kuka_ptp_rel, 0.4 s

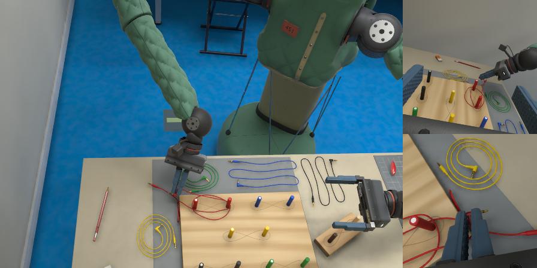R joints 111 31 -122 108 -128 49 84, 872 -47 65, 67 16 -72, 23 -97 0, 6. L joints 49 73 -41 111 -36 31 -56, 770 343 252, 50 -86 -7, -86 -51 6, 110. Torso joints 503. Camera 1390 243 1122, -55 -26 -79, -52 85 9

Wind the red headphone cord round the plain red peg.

R: PTP_REL {A1 -0.97, A2 -4.67, A3 -0.14, A4 -10.65, A5 9.34, A6 -3.87, A7 -8.72}
R: GRIP(0.5)
L: PTP_REL {A1 -0.18, A2 0.00, A3 0.09, A4 -0.01, A5 0.14, A6 0.00, A7 -0.21}
SET_torso({t1 1.0})
